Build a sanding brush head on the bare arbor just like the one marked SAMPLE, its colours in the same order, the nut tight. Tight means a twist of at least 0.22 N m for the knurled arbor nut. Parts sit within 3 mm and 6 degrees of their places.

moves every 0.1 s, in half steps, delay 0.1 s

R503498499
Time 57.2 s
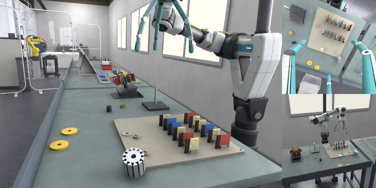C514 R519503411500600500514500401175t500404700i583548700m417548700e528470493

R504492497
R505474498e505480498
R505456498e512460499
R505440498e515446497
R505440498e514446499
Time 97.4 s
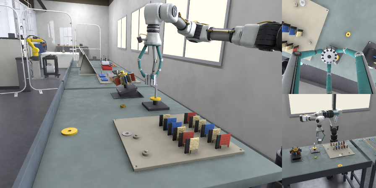C514 R516538487500600500484500599051t500469698i528517699m472517699e582480544

B500501459
B499500473
B500500488
hold
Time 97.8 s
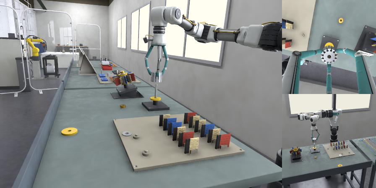C514 R523538503500600500494500600051t500469698i528517699m472517699e597480554

hold
hold
hold
hold
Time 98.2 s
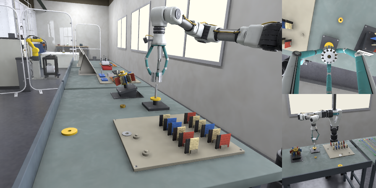C514 R523538503500600500494500600051t500469698i528517699m472517699e597480555

hold
R504508498
R506520499
R506528499
R503528499t500519496m527484491
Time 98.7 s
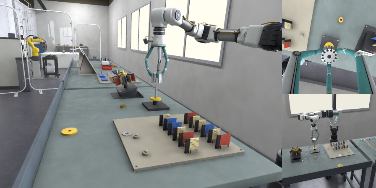C514 R523540503500600500494500600051t500469698i528517699m472517699e598481555

R504526498
R504524498
R504524498
R504528498
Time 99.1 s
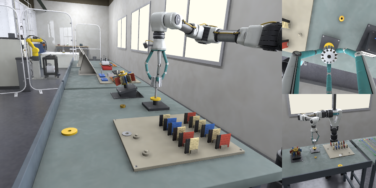C514 R523544503500600500494500600051t500469699i528516699m472516699e598482555

R502540497
R504552498
R504564498
R503568499
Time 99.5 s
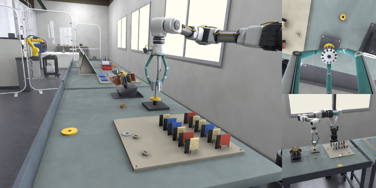C514 R523551503500600500494500600051t500469699i528516699m472517699e598484556

R501558498
R501542498
R502524497
hold
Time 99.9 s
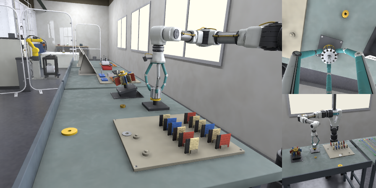C514 R523560503500600500494500600051t500469699i528516699m472516699e599487556

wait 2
Rt500514497i480487494m520488494
Rt500505499i493496498m507496498
Rt500499500i501500500m499500500
Rt500499500i501500500m499500500
R503498499t500498500i502500500m499500500
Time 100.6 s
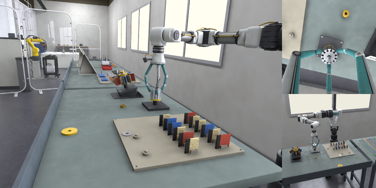C514 R523561503500600500494500600055t500468699i529518699m470518699e599487556

R503494499t500498500i502501500m499501500
R503468499t500494500i505503500m496503500
R503440499t500494500i505503500m495503500
R503420499m497502500e500476500
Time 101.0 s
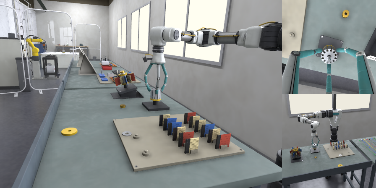C514 R523560503500600500494500600063t500463699i533519699m467519699e599487556

R504414498t500498501
R503436499
R502460497
Rt500499500
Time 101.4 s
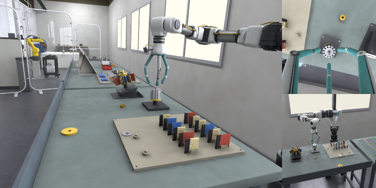C514 R523548503500600500494500600068t500460700i535521699m465521699e599484556

hold
hold
hold
R514490481500498500500t500503500i498498500m502498500
R528484459500494500500t500509500i493496500m507496500
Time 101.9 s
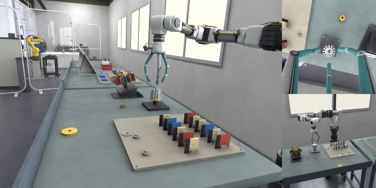C514 R523547503500600500494500600069t500459700i535521699m465521699e598483555

R548486424500490500500t500512500i490494500m510494500
R566494395500486500500t500512500i490494500m510494500
R579508375500484500500t500512500i490494500m510494500
R584520366500484500500t500511500i490494500m510494500e468498475
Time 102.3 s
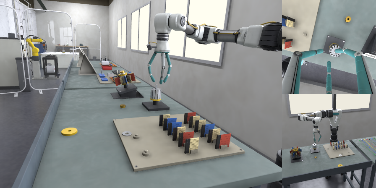C514 R529546494500600500490500600046t500471700i526515699m474515699e597483555

R586530363500484500500t500505499i494496499m506496499
R586536363498484499500t500502500i499500500m501500500
R588540364498482499500t500501500i499499500m501499500
R587544366498482499500t500510498i489494497m511494497
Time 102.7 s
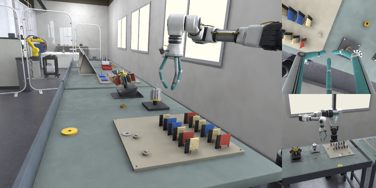C514 R541550474499600501481499598026t500481699i517510699m483510699e591483550

R585546369498482499500t500501500i499499500m501499500e440514441
R580550378498484499500i501501501m499501501e441516437
R562554405498488499500
R543554435
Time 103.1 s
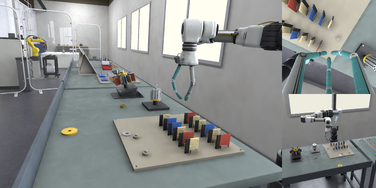C514 R553557454500600501473499596020t500484699i514508699m486508699e581485540

R524540466
hold
hold
hold
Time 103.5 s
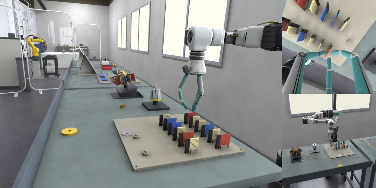C514 R558564446500600500470500595022t500482699i515509699m485509700e577488535

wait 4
R501500498
hold
hold
hold
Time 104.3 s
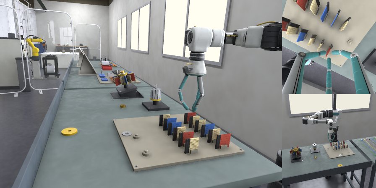C514 R558565446500600500470500595022t500482699i515509699m485509700e577488535

hold
R503514499t500505500i496497500m504497500
R506530499
R506534499t500505500i496497500m505497500
R506526499t500505500i496498500m505498500
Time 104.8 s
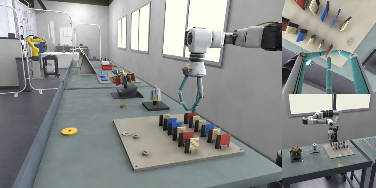C514 R558566446500600500469500595015t500486699i512507699m488507700e577489535

R503514499t500505500i496498500m505498500
Rt500505500i496498500m505498500
Rt500505500i496498500m504497500
Rt500499500i496497500m500499500
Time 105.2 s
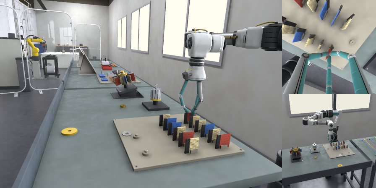C514 R559570446500600500469500595004t500492700i508505700m493505700e577491535

Ri495497500
Rt500506498i496497498m505496498
Rt500513496i489493494m514492494
R502496497t500518493i482489490m521488490
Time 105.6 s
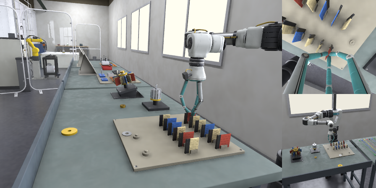C514 R559570446500600500469500595002t500491700i505503700m493504700e577491535

R502488497t500518493i480487489m521486489
R502476497
R503450499i482487491
R503420499i482488491m520487490
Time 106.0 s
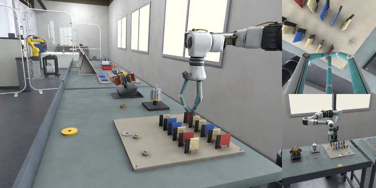C514 R559569446500600500470500595000t500494699i504504699m496504699e577491535

R500382504502502501500e509442513
R496358514500504500500e515432514
R481364549500514500500e536438537
R466388587500524500500e559458563
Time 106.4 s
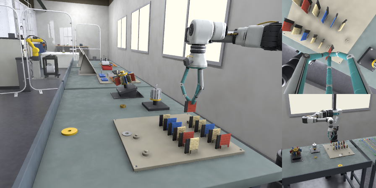C514 R558555446500600500470500595000t500494699i504504699m496504699e577483536

R450422624501534498500e576480581
R439446649501540498500m520487490
R436464661501542498500
R434470664502544501500
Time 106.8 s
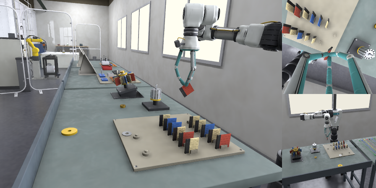C514 R552540462500600500485500599000t500494699i504504699m496504699e587478546

R434474664502544501500
R437478659502542501500i481489490
R445498636502536501500
R460522605502528501500
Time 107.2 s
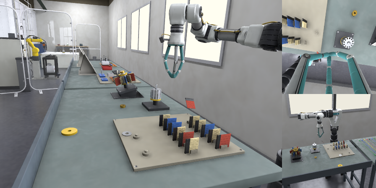C514 R541536487500600499508501600000t500496698i504503699m496503699e600480556

R476546565502518501500
R489558533
R497546512t500511496i485491493m516490493
R502528501502502501500t500502499i496498498m505497498
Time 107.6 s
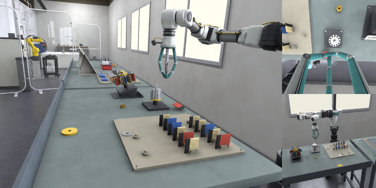C514 R536541501500600499520501598000t500496698i504503699m496503699e605483560

Rt500501499i497498498m504497498
Rm504497498
hold
hold
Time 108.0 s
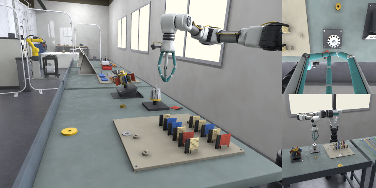C514 R535545502500600500521500598000t500494698i506503699m495503700e605484560

R514496500491510506500i496499499m504498498
R528496504482520514500t500493501i504503501m495503500
R549498509466536524500t500475502i520512502m479512501
R565500513454548528500t500465501i530518501m469518501
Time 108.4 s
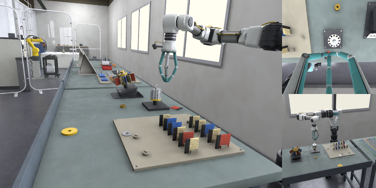C514 R537545501496600495526506596005t500490699i508505699m493505699e609484562

R576504515443556530500t500472500i526515500m474515500e710522564
R579510514437558529500e730528548
R576534510435554525500e728532528
R568562508438548520500i501500500m499500500
